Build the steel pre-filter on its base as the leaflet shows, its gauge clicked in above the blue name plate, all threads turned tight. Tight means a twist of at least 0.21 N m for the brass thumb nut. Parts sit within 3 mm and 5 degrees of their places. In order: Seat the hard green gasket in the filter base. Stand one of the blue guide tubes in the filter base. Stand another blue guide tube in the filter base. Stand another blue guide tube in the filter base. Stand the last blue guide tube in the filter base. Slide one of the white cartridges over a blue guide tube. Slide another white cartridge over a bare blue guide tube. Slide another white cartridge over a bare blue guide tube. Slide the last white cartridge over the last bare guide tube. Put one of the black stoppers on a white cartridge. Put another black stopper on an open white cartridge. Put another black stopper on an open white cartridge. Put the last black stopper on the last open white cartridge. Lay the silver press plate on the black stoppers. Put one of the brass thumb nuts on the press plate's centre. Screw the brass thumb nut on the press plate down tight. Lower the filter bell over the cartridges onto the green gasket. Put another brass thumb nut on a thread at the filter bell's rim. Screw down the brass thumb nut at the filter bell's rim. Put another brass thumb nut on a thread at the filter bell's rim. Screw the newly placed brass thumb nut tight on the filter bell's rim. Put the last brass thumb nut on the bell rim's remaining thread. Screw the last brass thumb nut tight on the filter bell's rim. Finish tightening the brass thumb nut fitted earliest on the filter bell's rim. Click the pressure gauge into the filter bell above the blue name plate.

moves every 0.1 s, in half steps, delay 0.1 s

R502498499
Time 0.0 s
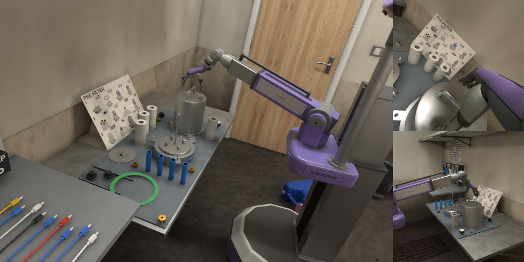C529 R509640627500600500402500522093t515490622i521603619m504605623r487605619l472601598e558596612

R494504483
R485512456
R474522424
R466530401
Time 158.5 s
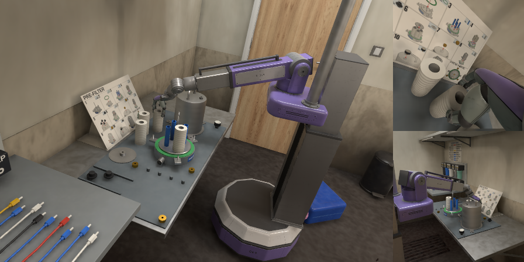C529 R466681613500600500426500567051t515513622i524579623m506580623r492529569l484530559e513623599

hold
hold
Rr500500497l500501499
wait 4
R507470497
R515438489r500501498
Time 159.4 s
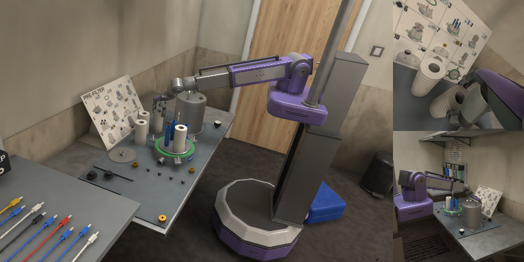C529 R466681613500600500426500567051t515513622i524579623m506580623r492528564l483531556e513623599

R532410468
R550402449
R563402435
R569408429499500498500
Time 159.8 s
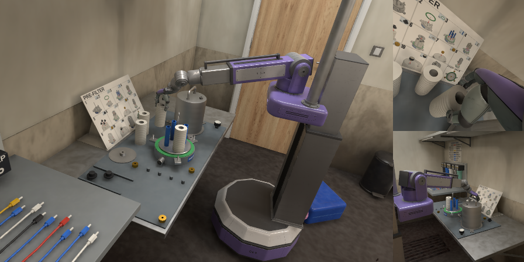C529 R471666607500600500426500567051t515513622i524578623m506580623r492529564l483531556e519611594

R571412429
R572414426
R570416422
R569418419497500497500
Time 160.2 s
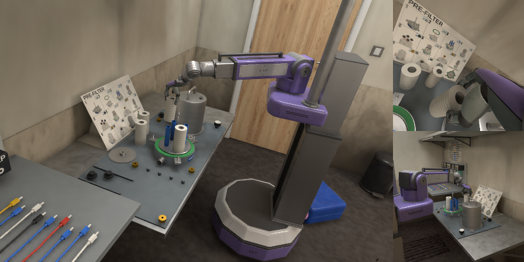C529 R485648592500600500426500567051t515513622i524578623m506580623r492529564l483531556e532596583

R565422411
R563430406
R559448406
R552466411
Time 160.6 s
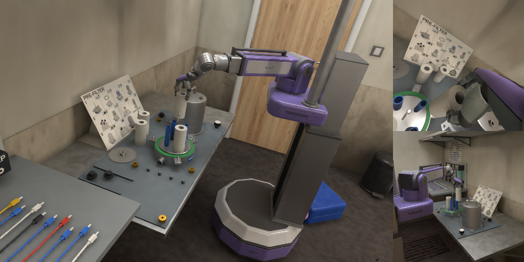C529 R498633575501600499426501567051t515513622i524578623m506580623r492529564l483531556e544583570

R537494431
R522518457
R509534481
R503536497
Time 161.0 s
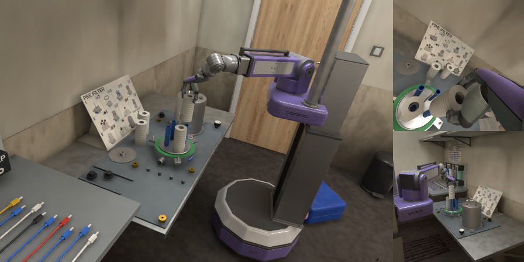C529 R506631561501600499426501567051t515513622i524578623m506580623r492529564l483531556e550582558

R501526502499500498500
hold
hold
hold
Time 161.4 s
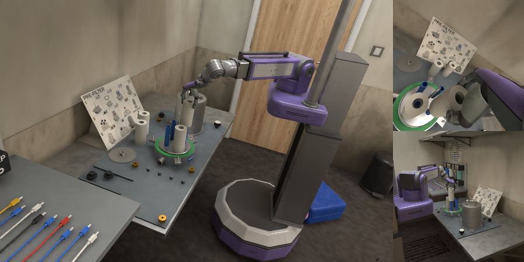C529 R506637560502600499426502567051t515513622i524578623m506580623r492529564l483531556e550586558

hold
R502498499500500496500
R502502499
R501506502
R501508502
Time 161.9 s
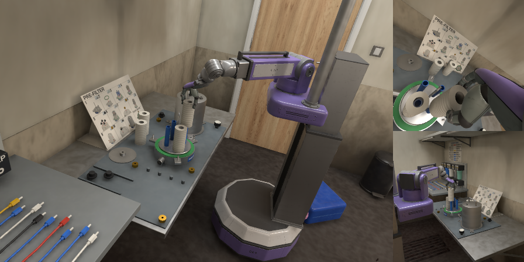C529 R506637560504600499426504567051t515513622i524578623m506580623r492529564l483531556e549586557

R501508502
R501508502
R501508502
R501506502
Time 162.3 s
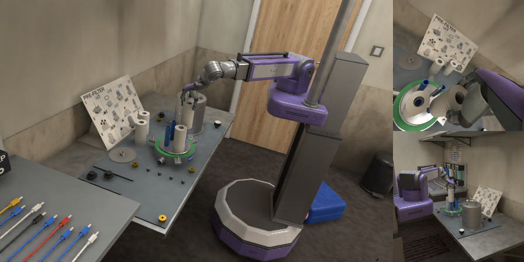C529 R506639560504600499426504567051t515513622i524578623m506580623r492529564l483531556e549587557

hold
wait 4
R502500504
hold
hold
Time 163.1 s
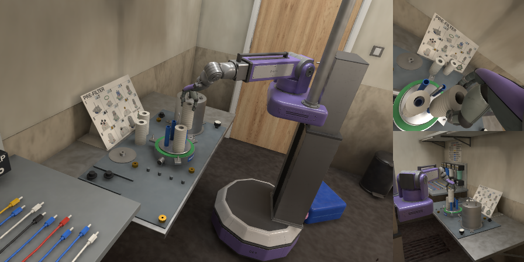C529 R506640560504600499426504567051t515513622i524578623m506580623r492529564l483531556e549588557

hold
R501526502
R501556502
R501576502
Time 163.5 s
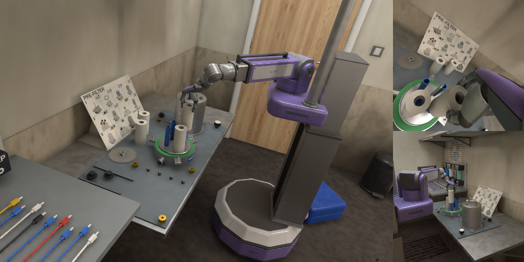C529 R506644560504600499426504567051t515513622i524578623m506580623r492529564l483531556e549590558

R501578502
R501576502
R501568502
R501550502
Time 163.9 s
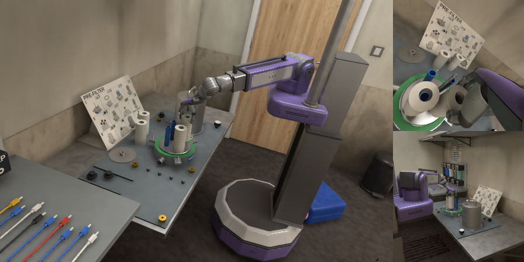C529 R506659560504600499426504567051t515513622i524578623m506580623r492529564l483531556e549602557

R501530502
R503512501
hold
hold
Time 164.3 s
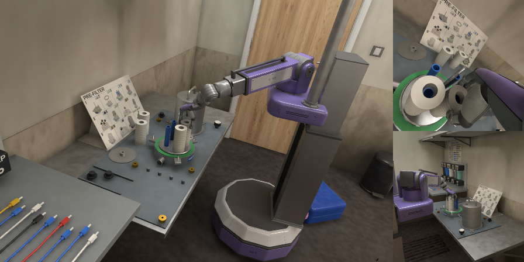C529 R506665560504600499426503567051t515513622i524578623m506580623r492529564l483531556e548609557

R501500502
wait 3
Rt500517496i499491499m500491498
Rt500502500i500499500m500499500r500500499
Rt500499500i500501500m500501500r500500499
Rr499500500
Rt500499500m500501500r499500500
Ri500501500r500500499
Rt500496500i500504500m500504500r501500500
Rt500494499i499508500m500507500r500500503l500500506
Rt500496499m500506500r499501509l500499507
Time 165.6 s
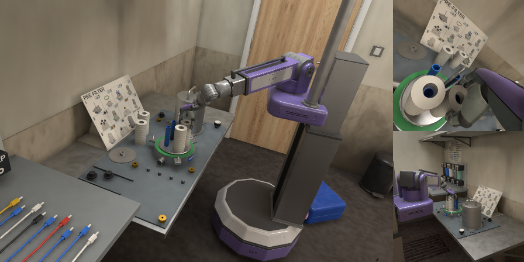C529 R506665560504600499426504567057t515510623i524582623m506583623r493529564l483531556e548609557

Rt500499499i500504500m500503500l500500506
Rt500501500l500501508
Rr500501503l500502507
Rr500501503
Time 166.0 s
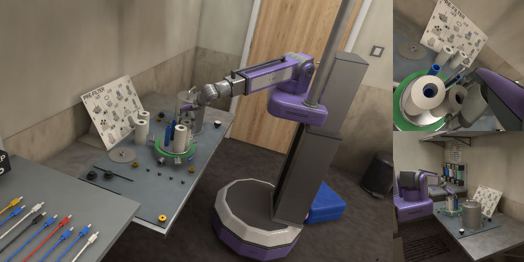C529 R506665560504600499426504567067t515506622i524588623m506588623r492530573l482531564e548609557

Rr500501503
Rr499501503l500501502
hold
Rl500500502
R501496502t500499500i500501500m500501500
R501476502t500496500i500504500m500504500
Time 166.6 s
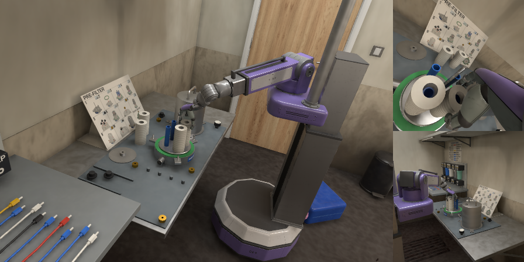C529 R506665560504600499426504567067t515507622i524588623m506588623r491531578l482532570e548609557

R499454503500498500500
R489446509500490500500
R473456519500480500500
R445470529501464502500
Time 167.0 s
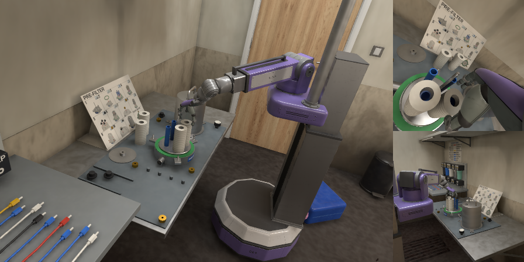C529 R505659561504600499425504565074t515503622i524592622m506592623r491531579l482532571e548603558

R421484538501450502500
R400496541499440503500
R388506539497434503500
R381516534498434505500
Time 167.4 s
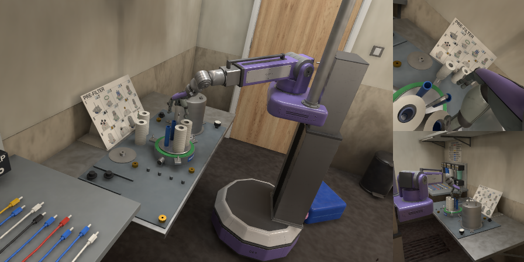C529 R491655567504600501408504539074t515503622i524592622m506592623r491531579l482532571e539600569

R378522526498438505500
R379528519498444505500
R381534514498448505500
R393546511498452505500
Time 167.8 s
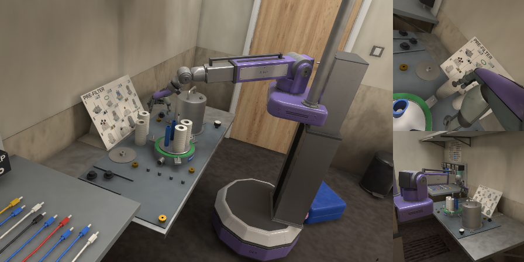C529 R467659572503600501400503498074t515503622i524592622m506592623r491531579l482532571e518604582

R412554509497460503500
R443552506497474503500
R471546504
R494530501
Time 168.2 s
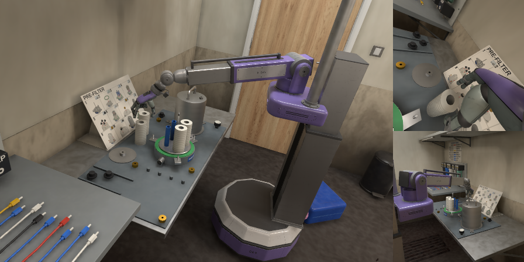C529 R449669574501600501404501471074t515503622i524592622m506592623r491531579l482532571e499613589

hold
R503500501500500500500
hold
hold
R503514501
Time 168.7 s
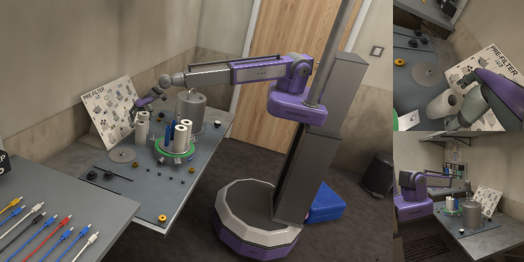C529 R448673574500600500405500470074t515503622i524592622m506592623r491531579l482532571e498617589

R504532500
R504538500
R503532501
R503518501
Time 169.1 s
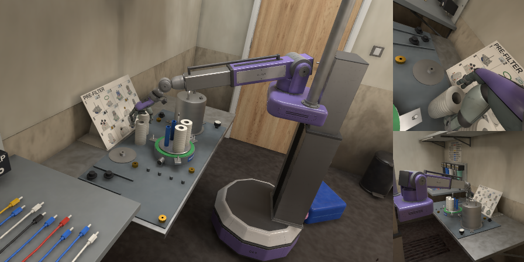C529 R448678573500600500405500470074t515503622i524592622m506592623r491531579l482532571e498622589

hold
hold
Rt500502500i500498500m500498500
Rt500505500i500495501m500495500
Rt500508500i500492501m500492500
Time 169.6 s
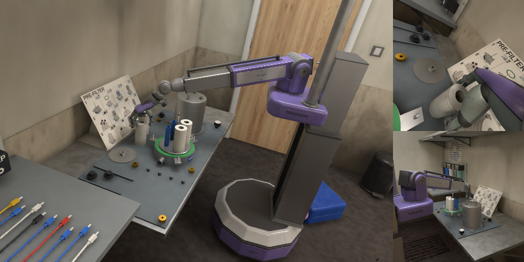C529 R449681573500600500405500470074t515503622i524592622m506592623r491531579l482532571e498624589

Rt500510500i500490500m500490500
Rt500509500i500489500m500489500
Rt500507500i500491500m500495500
Rt501500500i499500500r500500499
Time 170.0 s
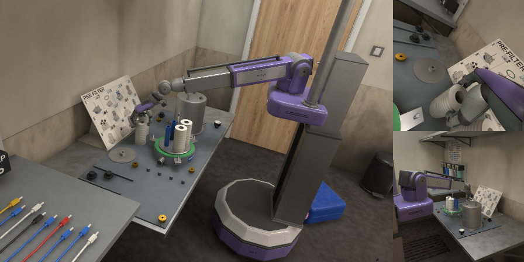C529 R449681573500600500405500470055t515511622i524581623m506582623r491531579l482532571e498624589

Rt501513498i499496500m500493498r501499496l501500497
Rt502525495i499490499m500487497l502499496
Rt502528494i499487499m500486496r500499496
Rt501530493i499482498m500482496r500499496l502499496
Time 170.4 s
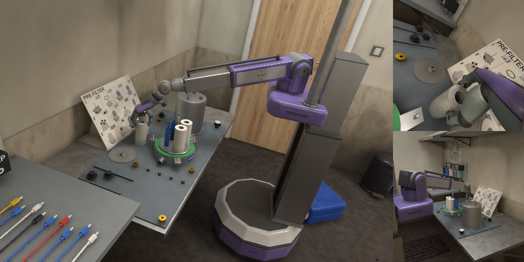C529 R449681573500600500405500470053t516512622i524581623m506581623r492531576l482532568e498624589

Rt501530492m500481495r500499496l501499496
Rr500499496l501499496
Rt502531492i498484498m499482496r500499496l501500496
Rr500499496l501500497
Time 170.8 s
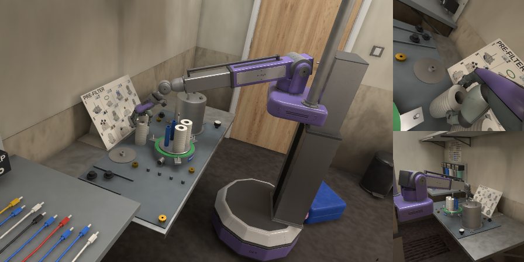C529 R449681573500600500405500470052t515513622i525579623m507580623r492530572l483530563e498624589

Rr500499496l501500497
R503482501500496500500r500499496l500500498
R506452499500492500500
R520422491498478501500r500500496l500501499
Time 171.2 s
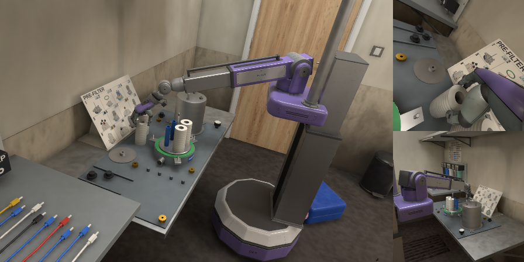C529 R449680573501600500405501469052t515513623i524579623m506580623r492528568l484530559e498623589

R539402478500458500500
R555394471500442500500
R566388466499436498500
R571390464499438498500r500500497
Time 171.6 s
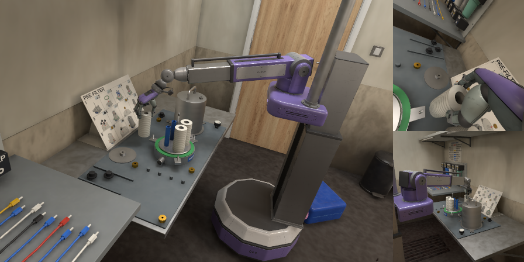C529 R455663570500600501415501447052t515513623i524579623m506580623r492528566l483531557e501608591

R574390460499440498500
R577394457501438497500
R579400451501436497500
R576416449501436497500
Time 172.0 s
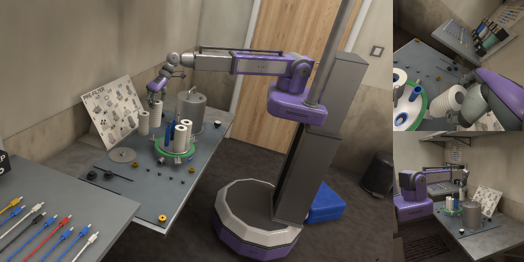C529 R469642562500600502444502417052t516513623i524579623m506580623r492528564l483531557e506590590

R570440447499438498500
R555472456498448496500
R537504470498462496500t501531491
R519528485499478498500
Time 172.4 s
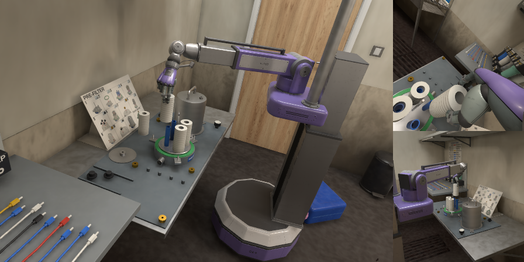C529 R482630552499600503482503402052t516513623i524579623m506580623r492528564l483531557e509580584

R508540494
R504532498
R503516501
hold
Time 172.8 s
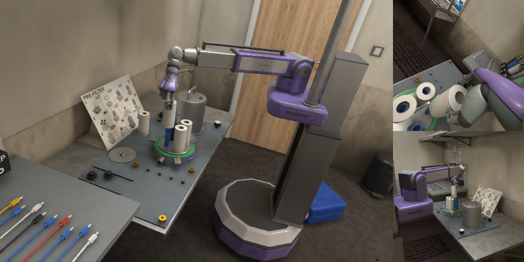C529 R485636549500600502492502400051t515513622i524579623m506580623r492528564l483531557e508585582

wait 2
R503498503
R504498505501500502500
R505502506
R504504505501500502500t500530491m501482495
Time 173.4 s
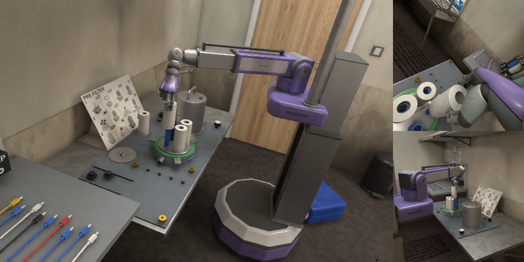C529 R485637550500600503492503400051t515513622i524579623m506580623r492528564l483531557e508586582

R503506503
R503508501
R503508501
R503508501
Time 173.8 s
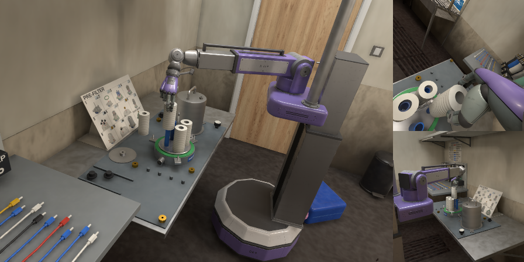C529 R485639550499600503491503400052t514513622i524579623m507580623r492528564l483531557e509587582

R503504501
hold
R501498502
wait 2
R503526501
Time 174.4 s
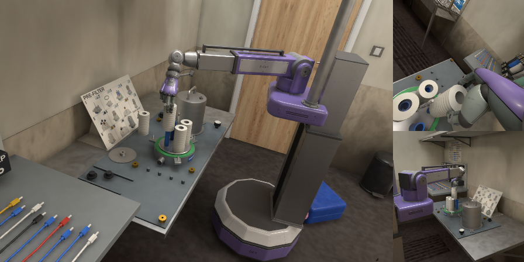C529 R485640550499600503492503400052t514513622i524579623m507580623r492528564l483531557e509589582

R503556501t502530491m499481495
R503578501
R501578502
R501576502
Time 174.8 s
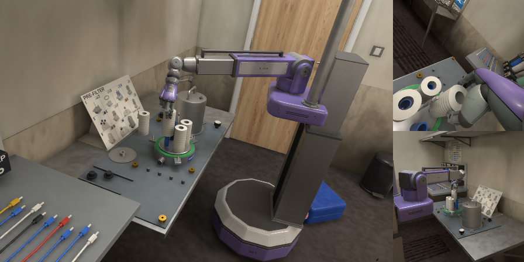C529 R485650550499600503492503400051t514513622i524579623m507580623r492528564l483531557e509597582

R502568504
R503550503501500502500
R503530501t503530491i498483498
R503512501
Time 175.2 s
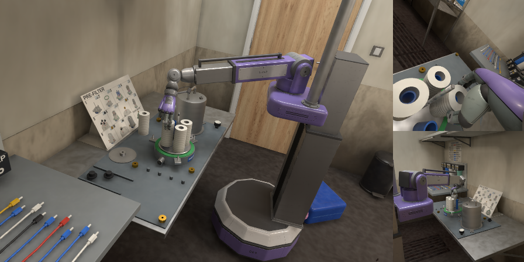C529 R485664550499600503492503400051t514513622i524579623m506580623r492528564l483531557e509608582

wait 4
R501500502t501516497i499492499m500490498r500500499l501500500
Rt499500500i501500500m500501500r500500499l500500499
Rt500499500i500501500r499500500l500500501
Rr499500500l500500501
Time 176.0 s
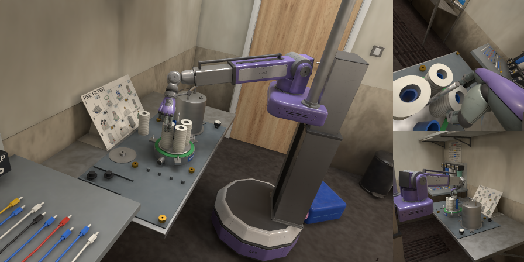C529 R485665550499600503492503400054t515512623i525581623m506582623r492528564l483531556e509610582

Rt500499500i499500500m500501500r500500501
Ri500501500r501500500
R503498501t500496500i500505500m500505500
Rt500494500i499508500m500506500r500500503l500501504
Rt500496500i499506500r499502507l500501506
Rt500499500i499502500m500502500r499502507l499501510
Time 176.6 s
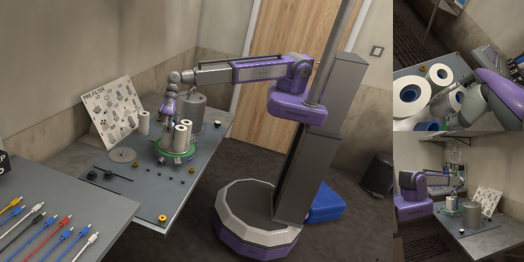C529 R485666550499600503492503400064t515507623i524586623m506586623r493528566l483531558e509610582

Rt500501499r499501505l500500506
Ri500499500r499501503l500501504
Rr500501503l500501502
Rr500501503l500501502
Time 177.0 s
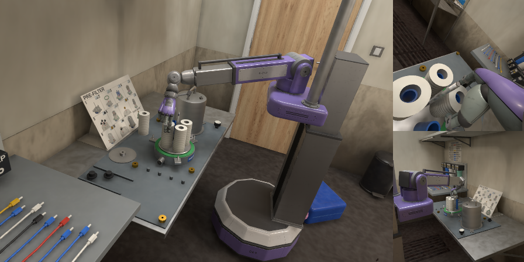C529 R485666550499600503492503400066t515507622i523588623m506588623r492530574l482532566e509610582

Rr500501503l500500502
Rl500500504
Rl500500503
R501494502t500498501i500503500m500502500
R501472502t500496500i500504499m500504499
R500450504500502500500
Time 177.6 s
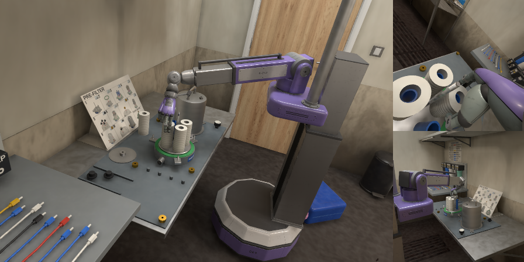C529 R485665550499600503492503400067t515507622i524589623m506589623r492532578l482532570e509610582

R492444517500510500500m500502500
R478456534500520500500t500499500
R456474559498536501500
R441492579497548499500
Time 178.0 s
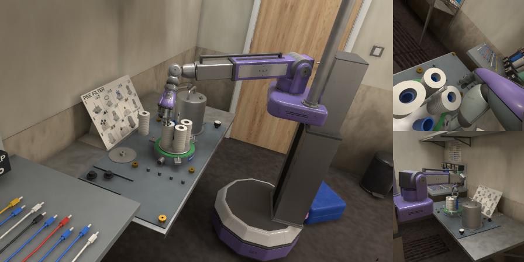C529 R483656553499600504485503401074t515503622i524592622m507592623r491532578l482532570e509602584

R433508594497556499500
R428520598498558501500
R425528602499560503500
R425532602499560503500
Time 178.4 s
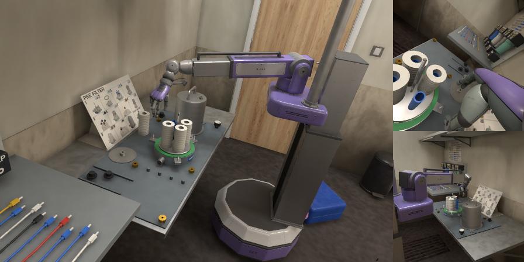C529 R470657570501600502452502413074t515503622i524592622m507592623r491532578l482532570e505603598

R426532603499558503500
R429532600499558503500
R437536590501552502500
R450538570501544502500
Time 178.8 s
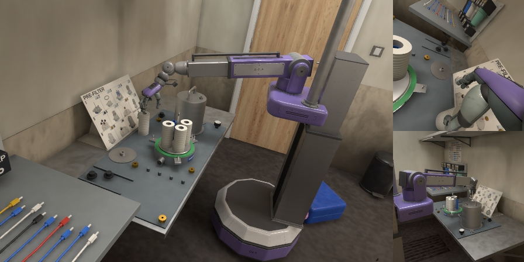C529 R455664590501600500421501439074t515503622i524592622m507592623r491532578l482532570e499609610

R469538544501528502500
R486536524501514502500
R497524508
R502508504501502502500
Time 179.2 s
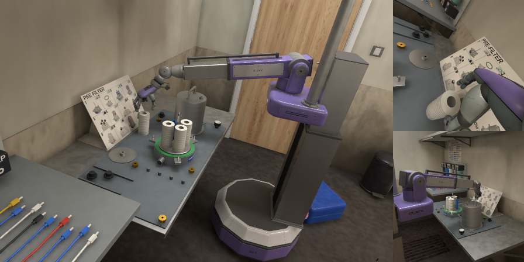C529 R448672600501600499410500457074t515503622i524592622m507592623r491532578l482532570e496616615

hold
R503498501
hold
R503508501
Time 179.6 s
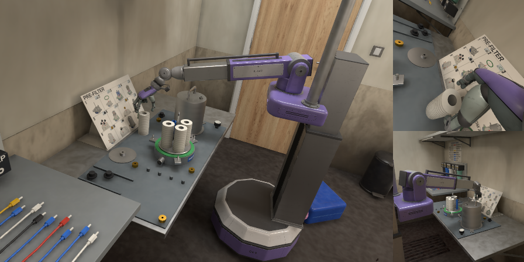C529 R448673600500600500410500457074t515503622i524592622m507592623r491532578l482532570e496617615

R504524500
R504536500
R503536501
R503524501
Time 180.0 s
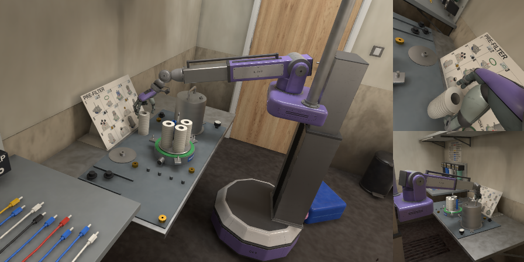C529 R448677600500600500410500457074t515503622i524592622m507592623r491532578l482532570e496621615

hold
R503502501
hold
Rt500503500i500497501m500497500
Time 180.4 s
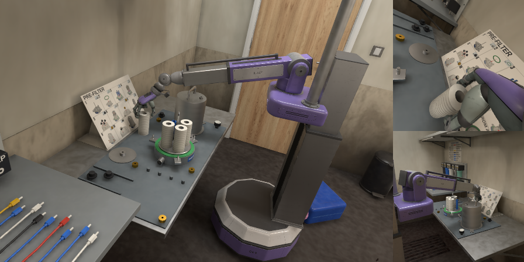C529 R448681600500600500410500457074t515503622i524592622m507592623r491532578l482532570e496624615

Rt500506500i500493501m500493500
Rt500510500i500490501m500490500
Rt500511500i500489500m500489500
Ri500491500m500489500
